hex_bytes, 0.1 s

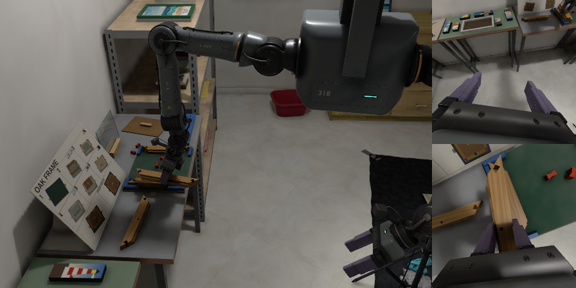R -221 988 1246, -33 94 10, 29 0 96, 37. L 314 790 666, -74 67 10, 32 22 92, 94. Base. Camera 1061, -1 56 83, 100 2 0

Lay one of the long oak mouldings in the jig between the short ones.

81C8978057787FD95FFF2800800800800800800000800800800
